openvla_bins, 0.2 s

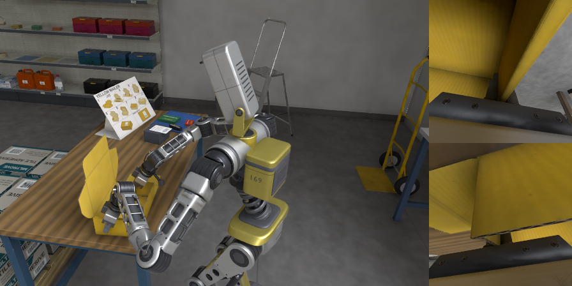R -375 213 1459, -59 69 41, -7 47 -88, 2. L -415 328 1237, -44 77 45, -9 47 -88, 11. Base. Camera 1723, 3 -88 -48

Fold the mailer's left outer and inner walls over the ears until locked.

127 130 124 128 128 128 0 128 126 132 133 128 127 22 128 128 128
